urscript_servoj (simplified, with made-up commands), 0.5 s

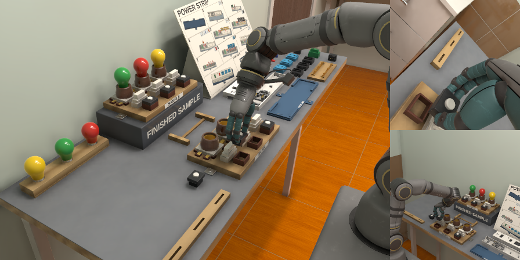R joints 10 10 -7 106 38 77 -116, 413 3 92, 1 0 -100, 7 100 0, 29, tips 13 18 104, 20 60 105, 5 60 105. Torso joints 411. Base. Camera 119 680 578, 44 -71 -54, -85 -53 0
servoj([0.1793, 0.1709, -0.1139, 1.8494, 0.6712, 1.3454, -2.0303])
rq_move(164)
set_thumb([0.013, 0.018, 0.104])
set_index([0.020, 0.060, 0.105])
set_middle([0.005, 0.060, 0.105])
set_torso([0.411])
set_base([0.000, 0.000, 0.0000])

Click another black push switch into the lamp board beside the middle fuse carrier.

servoj([0.3097, 0.2918, -0.1864, 1.7765, 0.6213, 1.4526, -2.2593])
rq_move(210)
set_thumb([0.016, 0.047, 0.094])
set_index([0.018, 0.043, 0.100])
set_middle([0.005, 0.046, 0.100])
set_base([0.000, 0.000, -0.0001])
